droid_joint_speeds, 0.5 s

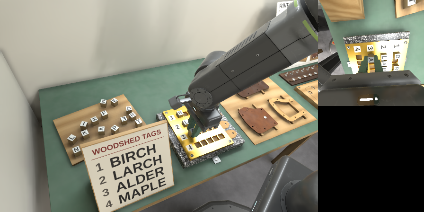R joints -11 36 115 0 29 -53, 414 1 58, 0 0 -100, 90 -43 0, 17. Torso joints 481. Base. Camera 300 381 554, 37 -57 -74, -76 -64 10

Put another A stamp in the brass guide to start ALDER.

[0.00, 0.04, 0.00, 0.00, -0.03, 0.00, 0.76, 0.000, 0.000, 0.000, 0.000]
